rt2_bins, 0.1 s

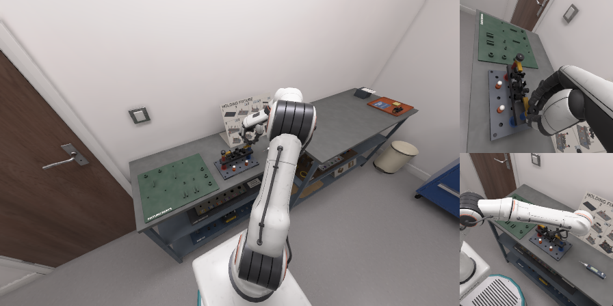R 567 -320 160, -1 0 -100, 61 79 0, 19, tips 22 46 177, 34 86 178, 9 86 178, -14 57 91, -30 56 81. Base. Head -28 45. Camera 14 115 745, 63 -34 -70, -47 -88 0

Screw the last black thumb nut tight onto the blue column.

0 128 128 128 129 129 91 248 128 128 128 128 128 128 128 128 128 128 128 126 128 128 126 128 128 128 128 128
